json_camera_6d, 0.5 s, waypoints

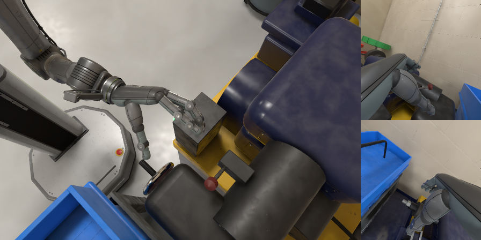R -451 628 155, 3 33 94, 74 63 -24, 114, tips 18 -13 147, 25 124 148, 5 125 149, -15 125 145, -33 123 122. L -22 45 520, 49 87 5, -82 44 36, 114, tips 17 12 147, 25 -124 148, 5 -125 149, -14 -125 145, -33 -123 122. Camera 1628, -3 -33 -94
{"right": {"position": [-0.451, 0.628, 0.155], "rotation": [0.676, -0.703, 0.223, 0.737, 0.632, -0.242], "gripper": 0.114, "thumb": [0.018, -0.013, 0.147], "index": [0.025, 0.124, 0.148], "middle": [0.005, 0.125, 0.149], "ring": [-0.015, 0.125, 0.145], "little": [-0.033, 0.123, 0.122]}, "left": {"position": [-0.022, 0.045, 0.520], "rotation": [-0.291, 0.212, -0.933, -0.824, 0.441, 0.357], "gripper": 0.114, "thumb": [0.017, 0.012, 0.147], "index": [0.025, -0.124, 0.148], "middle": [0.005, -0.125, 0.149], "ring": [-0.014, -0.125, 0.145], "little": [-0.033, -0.123, 0.122]}}

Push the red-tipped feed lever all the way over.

{"done": true}
